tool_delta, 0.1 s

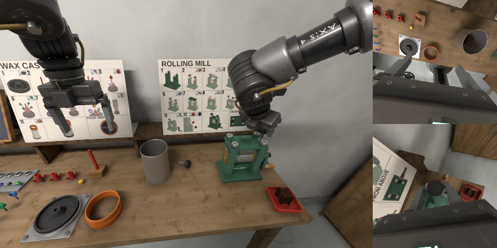R 276 280 422, 51 78 37, 59 0 -81, 48. L -268 205 322, 0 100 0, 100 0 10, 110. Base. Camera 497, 0 52 85, 100 0 0

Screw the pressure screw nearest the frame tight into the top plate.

R502501500503471496500 L500501500 B500500500
